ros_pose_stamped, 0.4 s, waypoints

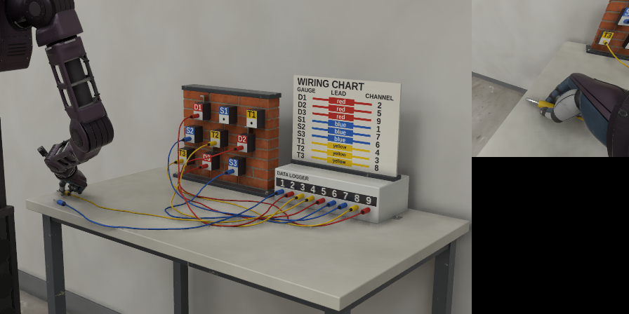R 384 38 11, 19 54 -82, 94 -33 0, 3, tips 14 28 104, 14 50 105, 6 37 56, -8 35 49, -18 34 44. Base. Camera -1294 -1157 561, 91 35 -22, 36 -93 0
pose: {position: {x: 0.3845, y: 0.0376, z: 0.0115}, orientation: {x: -0.777, y: -0.553, z: -0.246, w: 0.173}}
gripper: {position: 0.0029}
thumb: {thumb_x: 0.0138, thumb_y: 0.0280, thumb_z: 0.1042}
index: {index_x: 0.0135, index_y: 0.0503, index_z: 0.1052}
middle: {middle_x: 0.0056, middle_y: 0.0367, middle_z: 0.0556}
ring: {ring_x: -0.0082, ring_y: 0.0347, ring_z: 0.0494}
little: {little_x: -0.0181, little_y: 0.0343, little_z: 0.0444}
base: {forward: 0.0000, left: 0.0000, turn_left: 0.000}

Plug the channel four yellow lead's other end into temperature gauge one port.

pose: {position: {x: 0.3852, y: 0.0335, z: 0.0354}, orientation: {x: -0.790, y: -0.526, z: -0.251, w: 0.190}}
gripper: {position: 0.0000}
thumb: {thumb_x: 0.0136, thumb_y: 0.0362, thumb_z: 0.1022}
index: {index_x: 0.0144, index_y: 0.0422, index_z: 0.1022}
middle: {middle_x: 0.0056, middle_y: 0.0377, middle_z: 0.0541}
ring: {ring_x: -0.0082, ring_y: 0.0357, ring_z: 0.0479}
little: {little_x: -0.0180, little_y: 0.0348, little_z: 0.0439}
